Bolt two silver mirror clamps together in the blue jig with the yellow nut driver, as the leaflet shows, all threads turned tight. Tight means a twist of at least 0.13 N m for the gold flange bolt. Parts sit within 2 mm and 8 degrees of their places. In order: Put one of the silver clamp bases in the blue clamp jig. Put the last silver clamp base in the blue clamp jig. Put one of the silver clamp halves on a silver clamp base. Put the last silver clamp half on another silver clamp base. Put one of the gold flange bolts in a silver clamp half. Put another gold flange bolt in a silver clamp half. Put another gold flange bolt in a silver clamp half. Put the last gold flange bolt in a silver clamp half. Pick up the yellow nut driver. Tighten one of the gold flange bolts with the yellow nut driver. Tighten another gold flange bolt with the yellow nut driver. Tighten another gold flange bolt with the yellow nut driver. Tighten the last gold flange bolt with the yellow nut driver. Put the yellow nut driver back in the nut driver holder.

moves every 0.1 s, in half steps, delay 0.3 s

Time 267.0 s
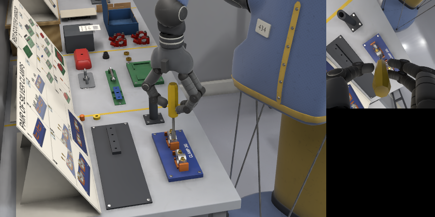C529 R502666553500600500594500467030t500474658i515526660m485526660e450538641

R503496498498404501500e511486502
R502496499498402501500
R502498499498402501500e511486502
R504498499500402500500
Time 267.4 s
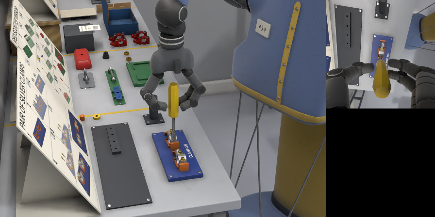C529 R502666553500600500592500538030t500474658i515526660m485526660e453535640

R504498499500402500500e512486499
R504498499500404500500
R504498499498404501500e511486502
R504498499498402501500
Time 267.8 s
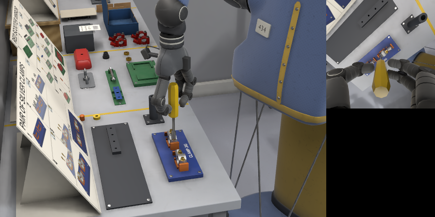C529 R502666552500600500543500590030t500474658i515526660m485526660e456531640

R503496500500402500500e511486502
R503498500500404500500
R503498500499404498500e512486503
R504498499499402498500
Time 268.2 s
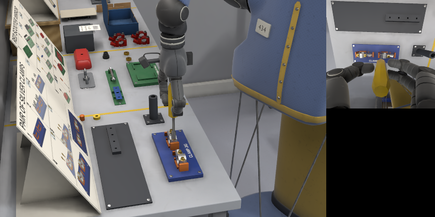C529 R502666552500600500463500593030t500474658i515526660m485526660e460527640

R503496500498402501500
R503498500498402501500e513486501
R504498502498402501500
R504498502500404500500e514486499
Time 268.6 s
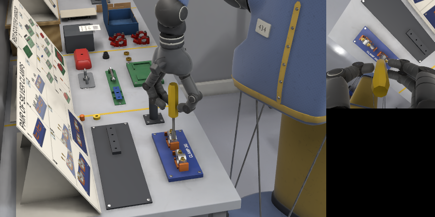C529 R503666552501600500415500553030t500474658i515526660m485526660e462524640

R501496502500404500500t500507500i500495500m500495500
R502496499498402501500e516486501
R502498499498406501500i500495500m500495500
R503498500500438500500t500498500i500500499m500500499
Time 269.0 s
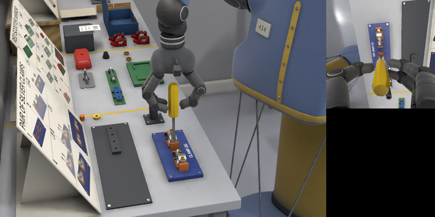C529 R503666553500600500403500474028t500475658i515525660m485525660e467520640

Rt500499499i500499499m500499499
R502500499500512500500t500501498i500498498m500498498e497502500
R502500499500534500500t500503498i500497499m500497499
R503498500500560500500
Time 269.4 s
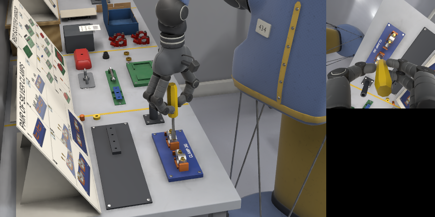C529 R503666553500600500425500434022t500478658i515522660m485522660e469518640

R504498499500582500500t500503499i500497499m500497499e481516501
R503498498500594500500t500504499
R503498498502596499500i500497499e482518498
R503498498502596499500m500497499
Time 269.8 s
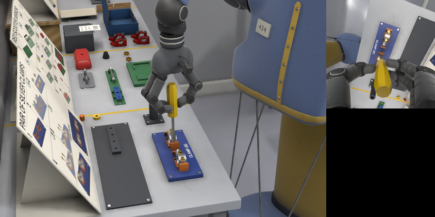C529 R503666553500600500408500462020t500479657i515520659m485520659e468519641

R503498498501596502500
R503498500501596502500e483520500
R503498500500596500500m500496499e484516502
R502498499500596500500
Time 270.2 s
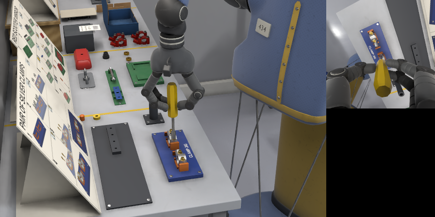C529 R503666552500600500408500540019t500479658i515520659m485521659e463523640

R502498499502598499500e483520500
R502500499502598499500
R502498499500596500500e484518502
R502498499500596500500
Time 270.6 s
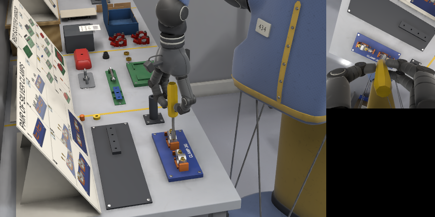C529 R502666552500600500458500591019t500479658i515520659m485520660e460527640

R503500500501596502500e484518499
R503500500501596502500
R502498499500596500500e484518499
R502498499500596500500
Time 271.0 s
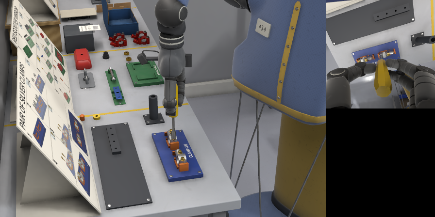C529 R502666552500600500529500596019t500479658i515520659m485520660e457530641

R503500500502596499500e486518501
R503500500502596499500
R501498502501596502500e486518501
R501498502501596502500
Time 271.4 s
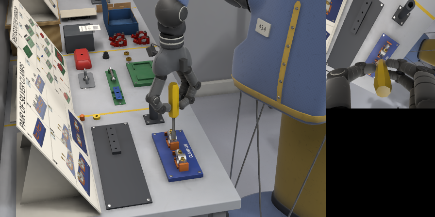C529 R502666552500600500585500553019t500479658i515520659m485520660e454534640

R503500500500598500500e486518501
R503500500502598499500
R504498502502596499500e488518501
R504498502501596502500
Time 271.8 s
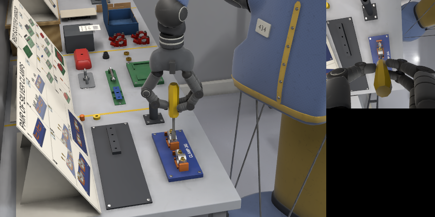C529 R502666553500600500599500484019t500479658i515520659m485520660e451537641

R506500501501596502500e489516498
R504500499502596499500
R503498500502596499500e487518502
R503500500500596500500
